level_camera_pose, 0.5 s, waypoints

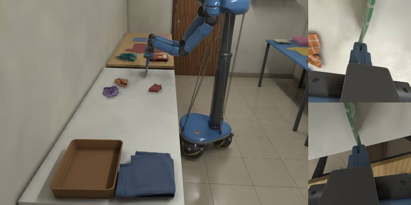R -49 814 2596, -18 98 0, -98 -18 3, 2. L -54 813 2387, -18 98 1, 98 18 -3, 2. Base. Camera 950, 1 45 89, 100 -2 0
R488703899482598500402482503002 L487703847482598501598518497002 B500500500

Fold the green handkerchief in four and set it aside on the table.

R493708899476597501403476503000 L491709846475597501597525497000
